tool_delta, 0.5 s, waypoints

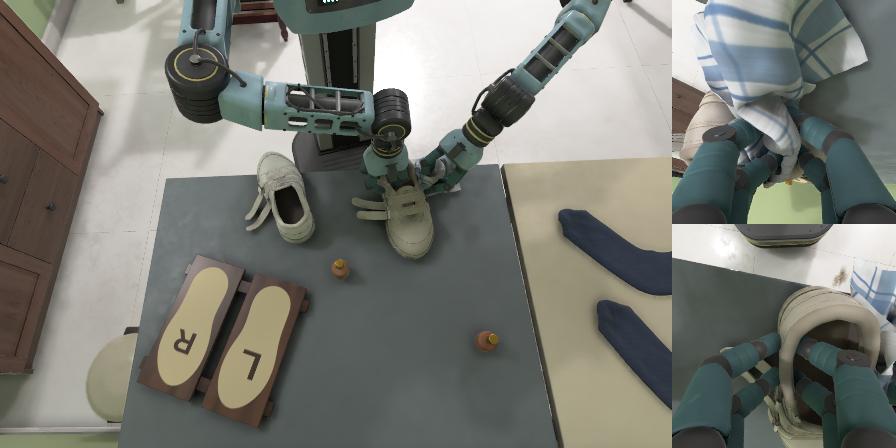R 59 742 413, 0 100 0, 98 0 21, 1, tips 18 -8 129, 19 9 130, -19 6 130, -19 -8 130. L 160 745 410, -51 82 -26, 63 15 -76, 0, tips 20 4 132, 19 -10 133, -19 -1 129, -19 11 134. Base. Camera 795, -6 92 39, 100 6 0

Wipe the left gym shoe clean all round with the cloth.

R501499502500500500499t500520489i500466476m500464472r500535475 L511477498500500498500t499484492i500525487m500515492r500473486 B500500500
